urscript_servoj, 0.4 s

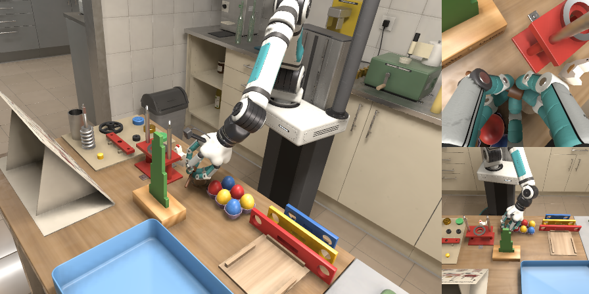R joints -35 30 99 -41 57 -133, 597 203 85, 34 -44 -83, -93 -28 -23, 16, tips 0 -17 146, 14 -4 147, 9 13 146, -9 12 146, -16 -5 146. Torso joints 629. Base. Camera 1022 882 657, -52 -68 -52, -83 56 9
servoj([-0.6045, 0.5263, 1.7296, -0.7218, 0.9905, -2.3265])
rq_move(230)
set_thumb([0.000, -0.017, 0.146])
set_index([0.014, -0.004, 0.147])
set_middle([0.009, 0.013, 0.146])
set_ring([-0.009, 0.012, 0.146])
set_little([-0.016, -0.005, 0.146])
set_torso([0.629])
set_base([0.000, 0.000, 0.0000])

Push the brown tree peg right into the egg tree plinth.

servoj([-0.5178, 0.6618, 1.4957, -0.3996, 1.1348, -2.1891])
rq_move(254)
set_thumb([0.000, -0.009, 0.142])
set_index([0.004, 0.001, 0.141])
set_middle([0.002, 0.002, 0.140])
set_ring([-0.001, 0.001, 0.139])
set_little([-0.004, -0.001, 0.140])
set_base([0.000, 0.000, -0.0002])
